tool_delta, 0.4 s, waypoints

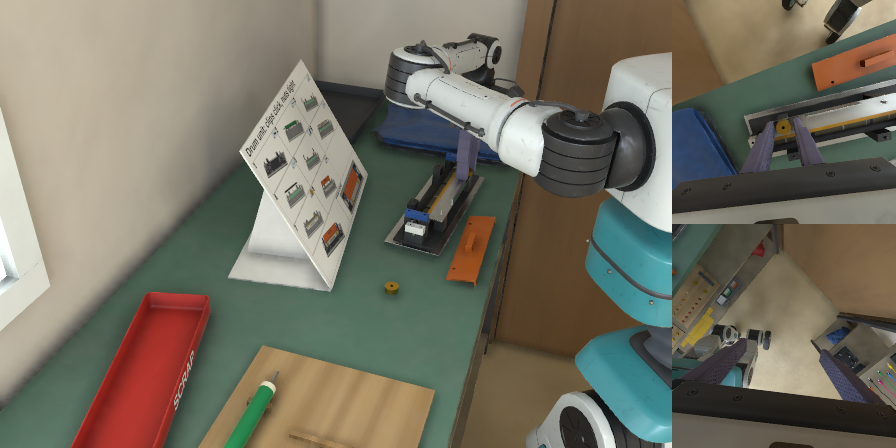R 788 461 1175, 0 100 0, 96 0 28, 128. L 283 718 1293, 0 100 0, -51 0 -86, 33. Base. Camera 782, 0 55 83, 100 -1 0

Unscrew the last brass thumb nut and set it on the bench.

R500500500 L500500500500500500467 B500500500
